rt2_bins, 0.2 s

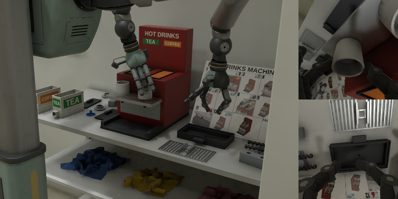R 524 -320 148, -2 3 -100, -6 100 4, 25, tips 0 -22 145, 23 103 129, 0 21 146, -23 103 129. L 477 -41 201, 23 -24 -94, 73 68 0, 49, tips 0 34 144, 23 -78 145, 0 -33 146, -23 -77 145. Base. Camera -630 -861 576, 77 56 -30, 59 -81 2

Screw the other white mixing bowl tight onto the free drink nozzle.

0 128 128 128 128 128 128 205 128 128 128 128 128 128 128 128 128 128 128 128 127 128 127 128 128 128 196 128 137 130 128 128 128 128 113 133 128 128 128 128 128 128
